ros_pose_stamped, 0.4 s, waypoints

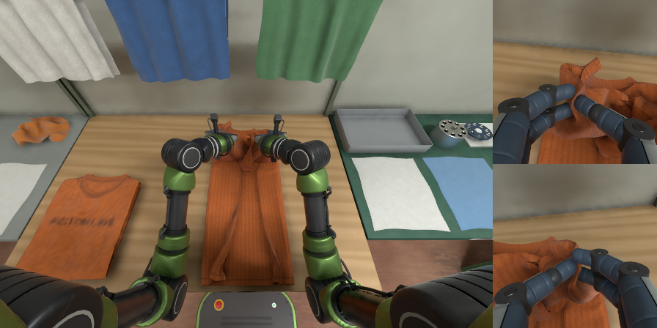R 599 -77 982, 82 1 -57, 0 -100 0, 0, tips 0 -7 142, 12 5 144, -12 7 144. L 603 82 982, 82 0 -58, 0 -100 0, 0, tips 0 7 142, 12 -8 145, -12 -8 144. Base. Head 0 55. Camera 105 0 1525, 57 0 -82, 0 -100 0
right_pose: {position: {x: 0.5994, y: -0.0765, z: 0.9815}, orientation: {x: -0.887, y: -0.001, z: -0.461, w: 0.003}}
right_gripper: {position: 0.0000}
right_thumb: {thumb_x: 0.0000, thumb_y: -0.0068, thumb_z: 0.1417}
right_index: {index_x: 0.0115, index_y: 0.0050, index_z: 0.1436}
right_middle: {middle_x: -0.0115, middle_y: 0.0070, middle_z: 0.1441}
left_pose: {position: {x: 0.6032, y: 0.0820, z: 0.9816}, orientation: {x: 0.888, y: 0.000, z: 0.460, w: 0.002}}
left_gripper: {position: 0.0000}
left_thumb: {thumb_x: 0.0000, thumb_y: 0.0073, thumb_z: 0.1421}
left_index: {index_x: 0.0115, index_y: -0.0081, index_z: 0.1447}
left_middle: {middle_x: -0.0115, middle_y: -0.0082, middle_z: 0.1445}
base: {forward: 0.0000, left: 0.0000, turn_left: 0.000}
head: {pan: 0.002, tilt: 0.959}

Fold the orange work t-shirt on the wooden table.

right_pose: {position: {x: 0.5892, y: -0.0860, z: 0.9873}, orientation: {x: -0.881, y: -0.001, z: -0.473, w: 0.003}}
right_thumb: {thumb_x: 0.0000, thumb_y: 0.0092, thumb_z: 0.1327}
right_index: {index_x: 0.0115, index_y: -0.0051, index_z: 0.1385}
right_middle: {middle_x: -0.0115, middle_y: -0.0060, middle_z: 0.1384}
left_pose: {position: {x: 0.5941, y: 0.0831, z: 0.9874}, orientation: {x: 0.880, y: 0.000, z: 0.475, w: 0.002}}
left_thumb: {thumb_x: 0.0000, thumb_y: -0.0084, thumb_z: 0.1337}
left_index: {index_x: 0.0115, index_y: 0.0058, index_z: 0.1385}
left_middle: {middle_x: -0.0115, middle_y: 0.0061, middle_z: 0.1376}
base: {forward: 0.0000, left: 0.0001, turn_left: 0.001}
